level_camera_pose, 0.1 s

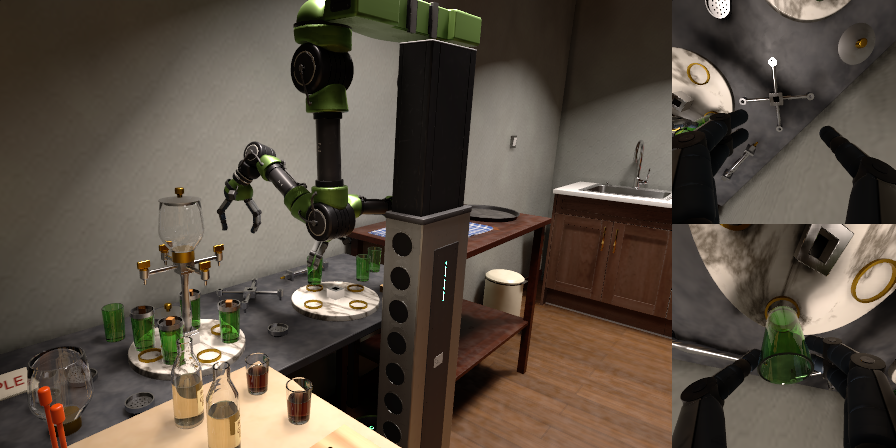R -58 487 1481, -33 94 9, -24 1 -97, 45, tips 0 -32 145, 12 30 146, -12 31 147. L -297 352 1402, 0 100 0, -99 0 15, 79, tips 0 49 146, 12 -47 147, -12 -47 147. Base. Camera 608, 0 23 97, 100 -2 0
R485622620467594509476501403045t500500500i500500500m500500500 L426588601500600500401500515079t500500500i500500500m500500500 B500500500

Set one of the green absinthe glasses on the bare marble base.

R486622620467594508476500403030t500513497i500489497m500488497
